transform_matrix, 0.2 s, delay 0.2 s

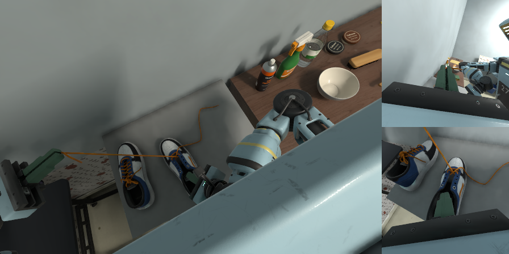R 387 -8 116, 64 28 -72, 40 -92 0, 0. L 554 184 402, 8 -99 6, -100 -8 1, 3. Base. Camera 307 -37 744, 33 -11 -94, -59 -80 -11
right matrix: 0.660 0.397 0.638 0.387 0.286 -0.918 0.276 -0.008 0.695 0.001 -0.719 0.116; gripper: 0.000
left matrix: 0.002 -0.997 0.083 0.554 0.056 -0.083 -0.995 0.184 0.998 0.007 0.056 0.402; gripper: 0.003
base: 0.000 0.000 0.000

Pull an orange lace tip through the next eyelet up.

right matrix: 0.660 0.397 0.638 0.388 0.286 -0.918 0.275 -0.008 0.695 0.001 -0.719 0.116
left matrix: 0.003 -0.997 0.083 0.554 0.057 -0.083 -0.995 0.184 0.998 0.008 0.057 0.402; gripper: 0.006
